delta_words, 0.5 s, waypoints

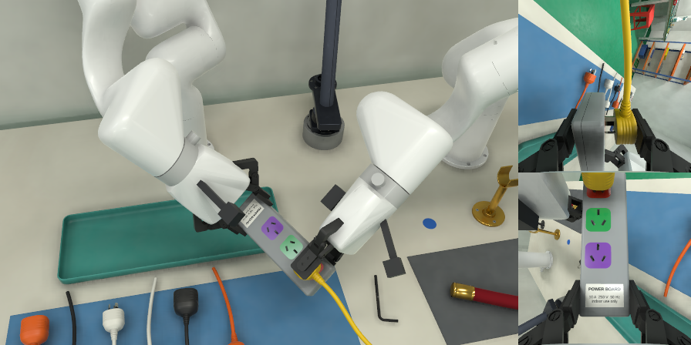R -20 659 510, 67 75 -1, -65 57 -50, 59. L 84 663 407, -65 59 -49, -40 -80 -44, 68. Camera 848, 0 74 67, 100 0 0

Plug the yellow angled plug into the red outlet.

R up 1 tipaway 0 close 10 L right 2 down 2 away 2 tipnear 1 tipleft 1 close 49
